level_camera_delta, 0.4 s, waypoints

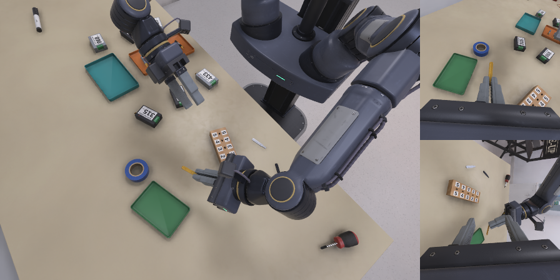R -20 441 326, 58 57 -58, 41 -82 -40, 60. L 2 527 174, -69 63 36, 41 -7 91, 4. Camera 1430, 4 89 45, 100 -5 0

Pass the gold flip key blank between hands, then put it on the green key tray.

R497498502500499500500 L452521465492470479496
